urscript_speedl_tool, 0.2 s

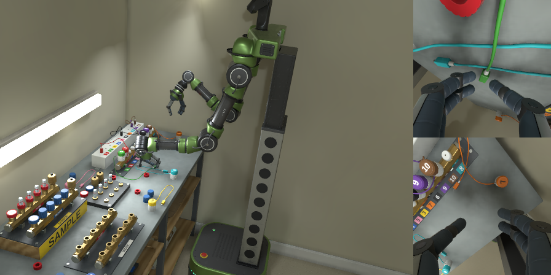R -101 900 2300, 0 100 0, 81 0 59, 49, tips 0 -34 145, 12 32 147, -12 33 147. L -182 1092 1962, 51 74 43, -81 25 53, 21, tips 0 20 146, 12 -18 147, -12 -18 147. Base. Camera 1119, 4 41 91, 99 -10 0

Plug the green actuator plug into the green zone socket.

speedl(in_tool([0.000, 0.000, 0.000, 0.00, 0.00, 0.00]), a=5) # right
rq_move(155) # right
set_thumb([0.000, 0.000, 0.000]) # right
set_index([0.000, 0.000, 0.000]) # right
set_middle([0.000, 0.000, 0.000]) # right
speedl(in_tool([0.007, 0.003, 0.015, 0.00, 0.00, 0.00]), a=5) # left
rq_move(212) # left
set_thumb([0.000, 0.000, 0.000]) # left
set_index([0.000, 0.000, 0.000]) # left
set_middle([0.000, 0.000, 0.000]) # left
set_base([0.000, 0.000, 0.00])
